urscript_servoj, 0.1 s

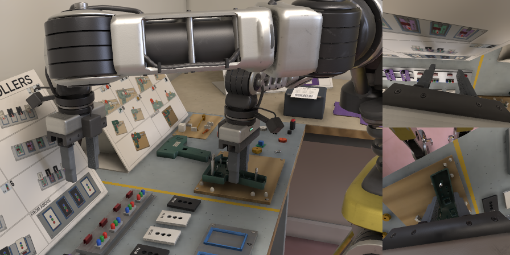R joints 53 13 -85 113 -126 99 88, 278 17 39, 1 1 -100, -11 99 1, 37. L joints 91 51 -106 92 90 -75 47, 475 278 100, 0 0 -100, 11 -99 0, 52. Torso joints 414. Base. Camera -163 810 495, 54 -76 -36, -82 -58 -1
servoj([0.9173, 0.2350, -1.4785, 1.9730, -2.1944, 1.7280, 1.5445]) # right
rq_move(170) # right
servoj([1.5906, 0.8967, -1.8579, 1.6037, 1.5763, -1.3004, 0.8117]) # left
rq_move(133) # left
set_torso([0.414])
set_base([0.000, 0.000, 0.0000])

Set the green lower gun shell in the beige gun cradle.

servoj([0.9127, 0.2355, -1.4844, 1.9660, -2.2017, 1.7205, 1.5409]) # right
rq_move(185) # right
set_base([0.000, 0.000, 0.0001])
